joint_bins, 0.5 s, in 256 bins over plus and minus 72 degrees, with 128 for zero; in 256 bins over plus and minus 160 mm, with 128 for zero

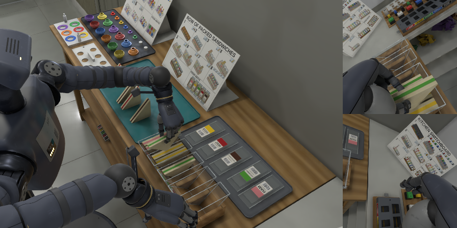R joints -15 131 23 121 96 -48 55, 492 -275 303, 0 0 -100, 100 0 0, 96, tips 15 -12 123, 21 106 124, 4 106 125, -13 107 122, -28 104 102. L joints 53 38 -38 112 80 -86 0, 478 103 186, -13 -8 -99, -51 86 0, 7, tips 16 -31 124, 16 -61 125, 6 -45 62, -10 -42 56, -22 -42 51. Torso joints 700. Base. Camera 492 -704 1111, 1 71 -71, 100 -1 0

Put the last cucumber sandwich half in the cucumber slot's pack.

128 128 128 128 128 128 129 255 128 128 128 128 128 128 128 128 128 128 128 128 128 128 128 137 105 119 101 124 131 127 0 128 128 128 128 128 128 128 128 128 128 128 128 128 128 128 128 128 128 128
